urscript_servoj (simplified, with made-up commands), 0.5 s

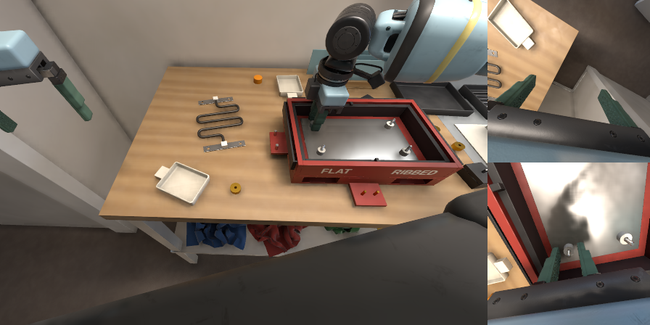R joints 129 52 -102 101 95 -84 -27, 523 -288 63, 1 0 -100, -97 26 0, 30. L joints 141 45 -97 97 106 -97 51, 519 250 192, 0 1 -100, 0 100 1, 110. Torso joints 381. Base. Head -14 55. Camera 194 -17 423, 56 -13 -82, -23 -97 0
right: servoj([2.2547, 0.9052, -1.7872, 1.7610, 1.6635, -1.4723, -0.4701])
right: rq_move(185)
left: servoj([2.4593, 0.7926, -1.6920, 1.6873, 1.8507, -1.6973, 0.8975])
left: rq_move(0)
set_torso([0.381])
set_base([0.000, 0.000, 0.0000])
set_head([-0.2369, 0.9615])

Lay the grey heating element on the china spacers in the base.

right: servoj([2.3519, 0.7814, -1.7239, 1.6643, 1.7667, -1.5887, -0.4900])
right: rq_move(72)
left: servoj([2.4593, 0.7934, -1.6920, 1.6863, 1.8506, -1.6974, 0.8958])
set_base([0.000, 0.000, -0.0002])
